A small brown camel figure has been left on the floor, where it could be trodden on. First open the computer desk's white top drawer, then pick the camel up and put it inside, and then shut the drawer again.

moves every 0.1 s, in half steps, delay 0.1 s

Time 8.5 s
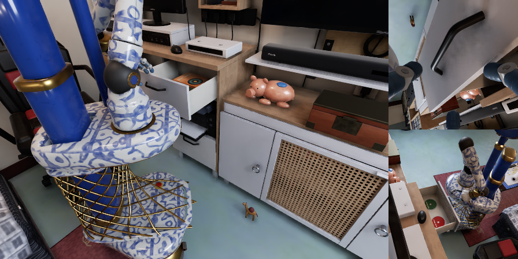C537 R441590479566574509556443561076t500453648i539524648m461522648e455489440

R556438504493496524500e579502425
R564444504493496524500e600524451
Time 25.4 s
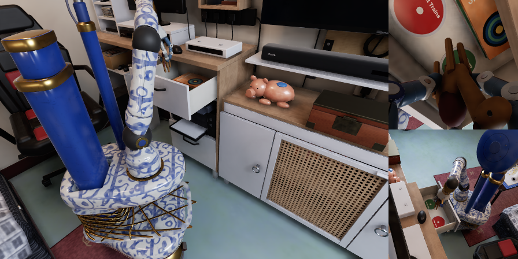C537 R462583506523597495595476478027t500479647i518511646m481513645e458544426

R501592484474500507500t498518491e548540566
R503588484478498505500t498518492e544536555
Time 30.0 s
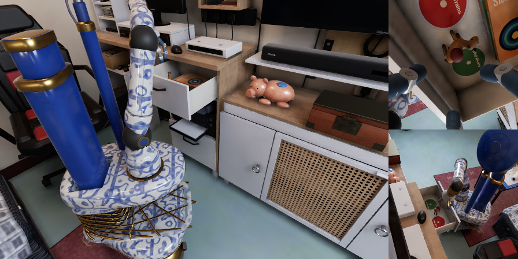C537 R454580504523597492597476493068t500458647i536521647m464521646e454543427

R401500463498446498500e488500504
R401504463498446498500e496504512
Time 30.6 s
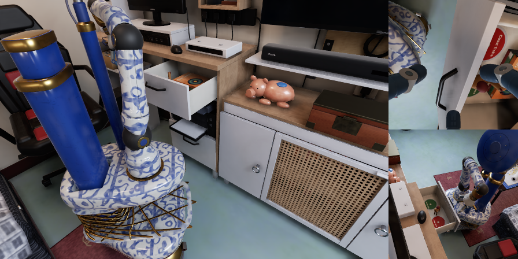C537 R421582496528596506582473550068t500458647i536521647m464521646e445540421

R480594503502466500500e537510533
R496592508504476502500e537512531
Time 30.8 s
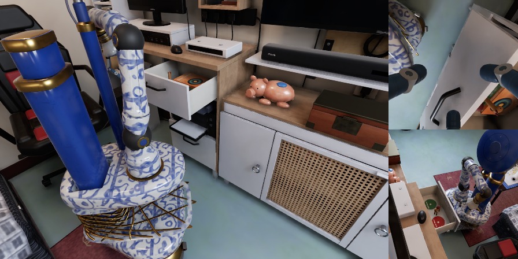C537 R413591495528595512568471567068t500458647i536521647m464521646e446540421

R502580508504482504500e533512531
R504560506502486504500
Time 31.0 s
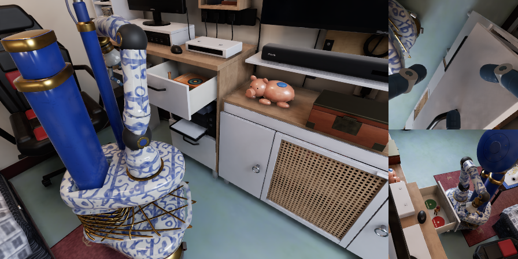C537 R412599496528595514563471572068t500458647i536521647m464521646e448541422

R504542504502490502500
R502522500
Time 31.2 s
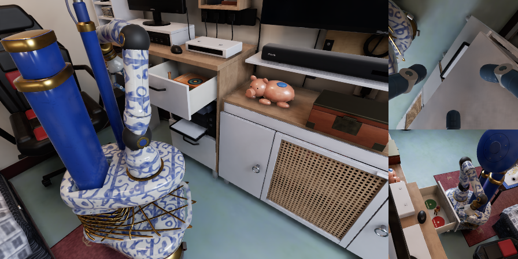C537 R413609498526595517558470576068t500458647i536521647m464521646e450541424

R502506496
hold
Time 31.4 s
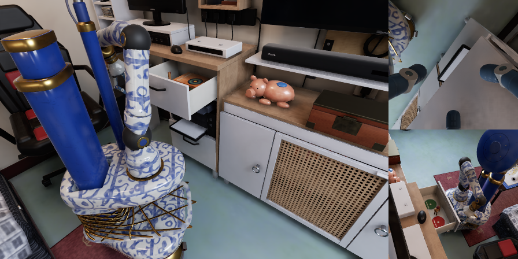C537 R413612499526595518556470577068t500458647i536521647m464521646e450541424

hold
hold
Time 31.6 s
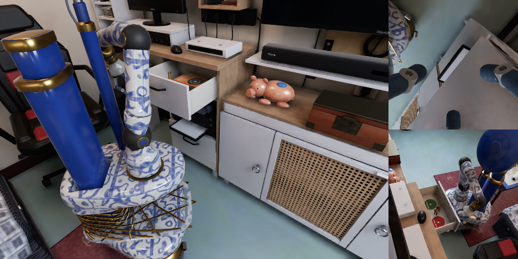C537 R413612499525595518556470577068t500458647i536521647m464521646e450541424

hold
hold
R502500496
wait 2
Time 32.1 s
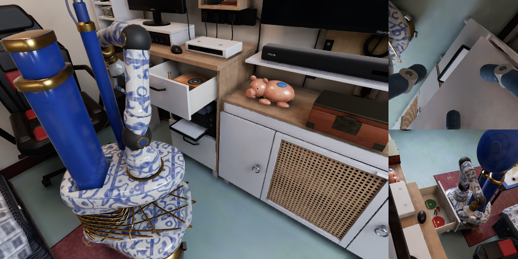C537 R413612499525595518556470577068t500458647i536521647m464521646e450542424

R502498494
hold
R506498498
R510500506
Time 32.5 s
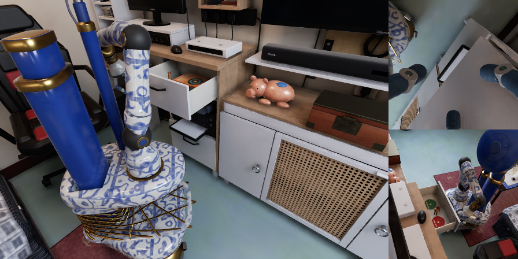C537 R413612499525595518556470577068t500458647i536521647m464521646e450542424

R516500511
R519500515502500500500
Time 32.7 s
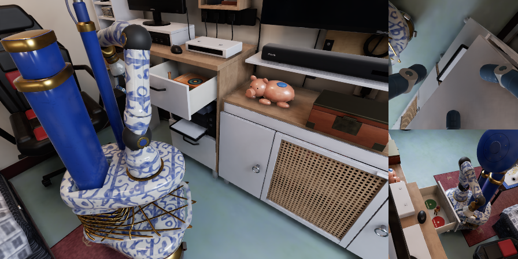C537 R414612500525595518556470577068t500458647i536521647m464521646e451542425

R523500521504500498500
R529500529508500496500
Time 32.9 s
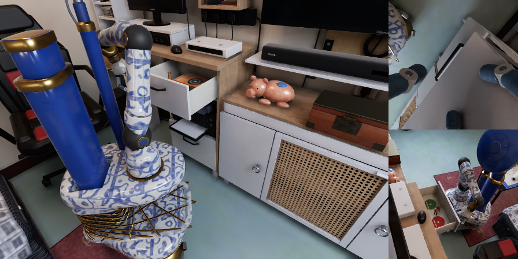C537 R416612502525595519556470577067t500458647i536521647m464519646e451542426

R537502539510500496500
R546504548512502494500m500505501
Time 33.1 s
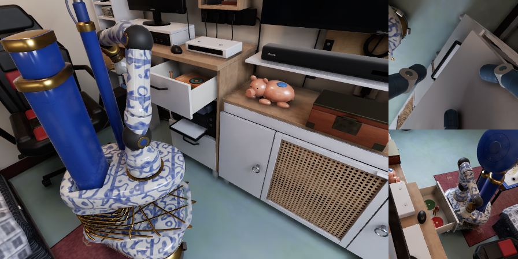C537 R418612505526594520556468576067t500458647i536521647m463518646e452542426

R552504556514502494500
R554504558514500494500m500506501
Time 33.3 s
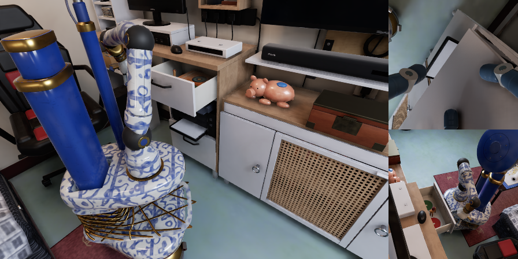C537 R424612512530592524556463574066t500458647i536520647m464518646e452543428

R554504558516500491500
R552504558516500491500m499505500
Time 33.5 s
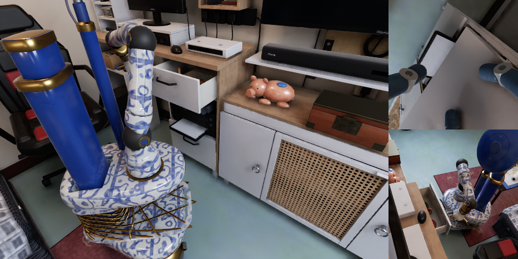C537 R428612517531591527556459572066t500458647i536520647m464519647e454544430

R552504558516502491500i500502499m499505500
R552502558516502491500m499505500e534530555
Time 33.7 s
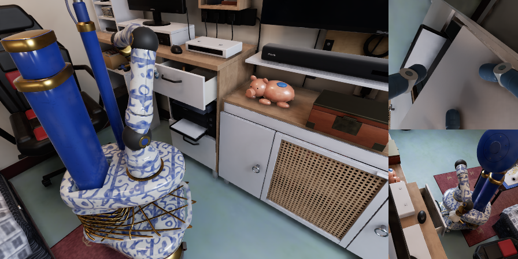C537 R435613525535588533554453569066t500458647i536520647m464520647e455545433

R550502556514500494500m498505500
R546504550512500494500i501503500
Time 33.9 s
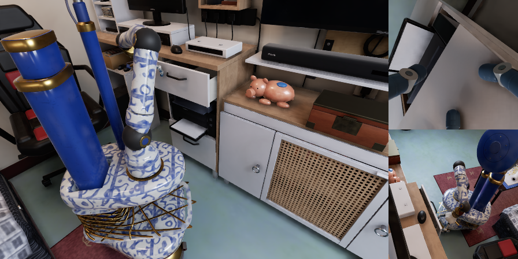C537 R441613532538585537554447566066t500458647i536519646m464520647e457547436

R537504541512500494500
R527502531510500496500i501503501m498504501
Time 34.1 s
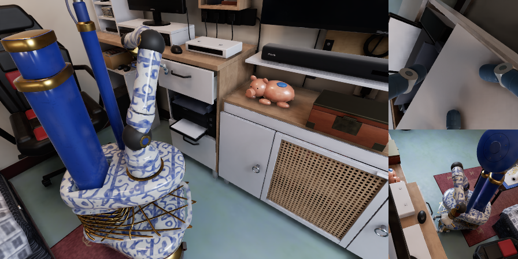C537 R445613537539583539553445564067t500458647i536520646m465521646e459548439

R521500521
R514500514
